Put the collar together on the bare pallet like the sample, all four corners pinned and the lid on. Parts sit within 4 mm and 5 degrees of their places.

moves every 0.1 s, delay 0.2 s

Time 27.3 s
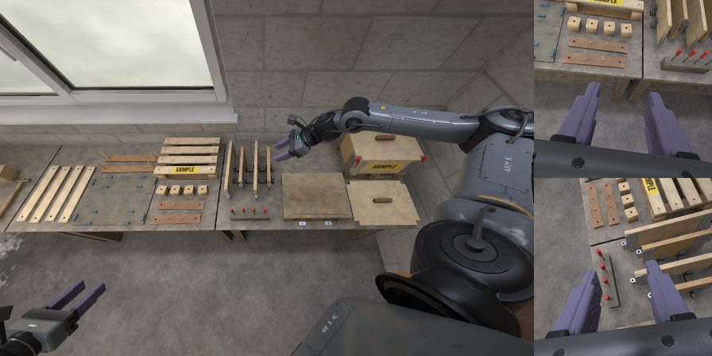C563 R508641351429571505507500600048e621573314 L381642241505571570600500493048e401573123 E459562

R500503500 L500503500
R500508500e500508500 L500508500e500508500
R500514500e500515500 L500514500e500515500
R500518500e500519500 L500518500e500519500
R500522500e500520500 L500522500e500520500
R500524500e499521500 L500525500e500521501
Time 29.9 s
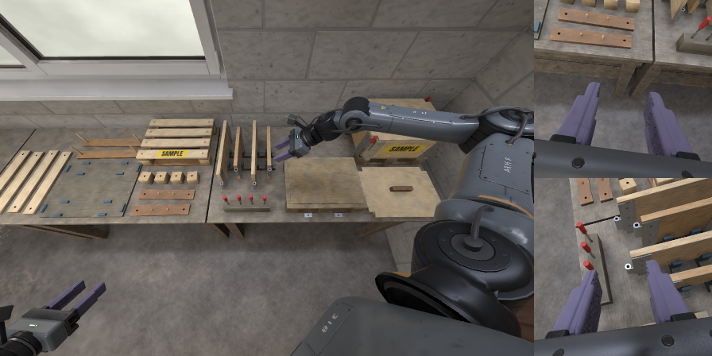C563 R508641351430571505507500600048e622573314 L381641241505571570600500493048e401573123 E459562

hold
R495507508500507500500
R490514517499514499500
R484522526499522499500
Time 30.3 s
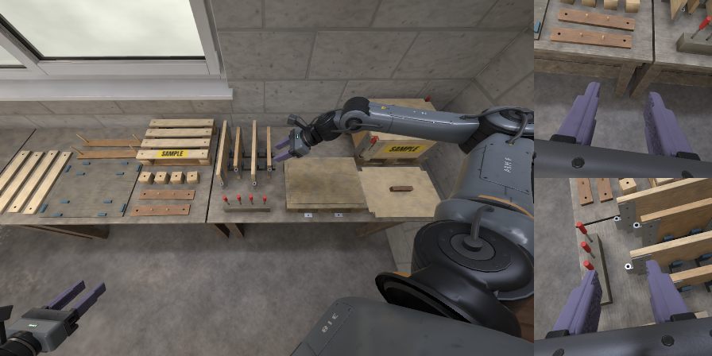C563 R508641351429571505507500600048e622573314 L381642241505571571600500493048e401573123 E459562

R480527535499529499500
R478530538499533499500
R478530539499534499500e460527519
R480531539499534498500
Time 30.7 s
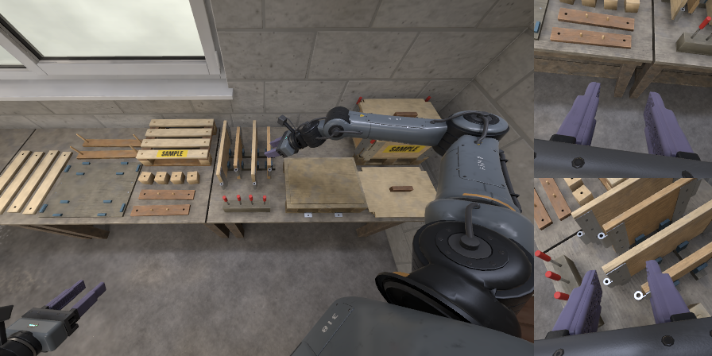C563 R500652364437572529544502590048e614580319 L381642241505571570600500493048e401573123 E459562

R480530539499534498500
R480531538499534498500
R480530538499534498500
R481530536499533499500
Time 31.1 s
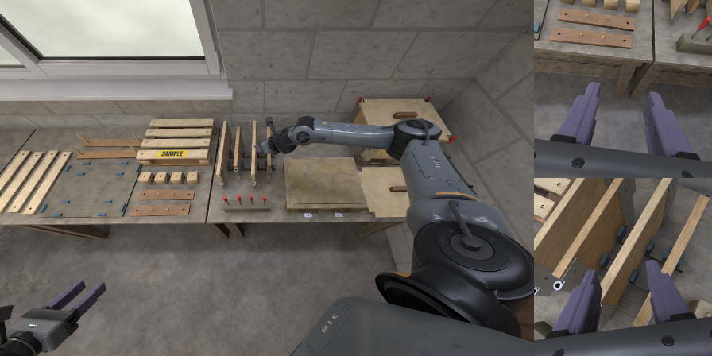C563 R491666381461574554582502557048e594593327 L381642242505571570600500493048e401573123 E459562

R482528533499531499500
R486522525499525498500
R491515516500517499500
R497508508500509499500
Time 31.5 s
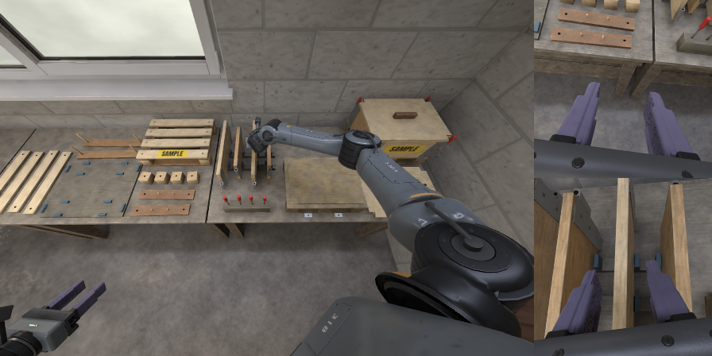C563 R482678396491576564599501513048e565605327 L381642241505571570600500493048e401573123 E459562

hold
hold
hold
R500509503
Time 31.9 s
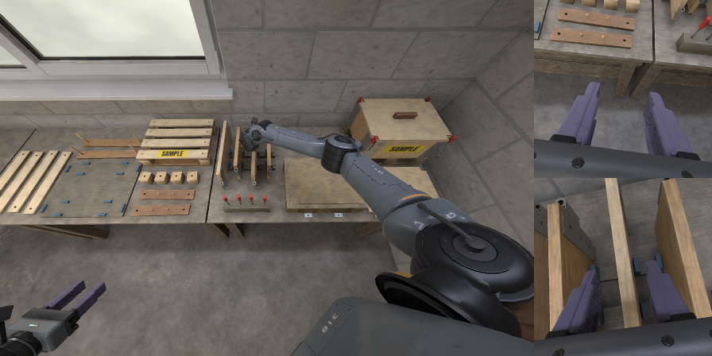C563 R481681399499577564600500501048e552607325 L381642241505571570600500493048e401573123 E459562

R500519507
R499526510
R499528511501500501460
R500526510501500501460
